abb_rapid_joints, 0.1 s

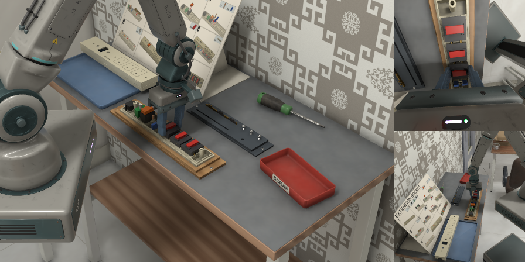R joints -29 32 10 127 -4 25 90, 346 244 45, -10 1 -99, -75 -66 7, 40. Torso joints 579. Base. Camera 434 -976 951, -1 80 -60, 100 1 -1
MoveAbsJ [-29.2,32.5,10.4,127.4,-4.0,24.9,90.4], vmax, fine, tool0;
g_MoveTo 39.7;
Set_torso [579.4];
Set_base [0.0,0.0,0.0];

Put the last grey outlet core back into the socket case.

MoveAbsJ [-29.2,32.8,10.2,127.1,-4.1,24.9,90.3], vmax, fine, tool0;
g_MoveTo 36.7;
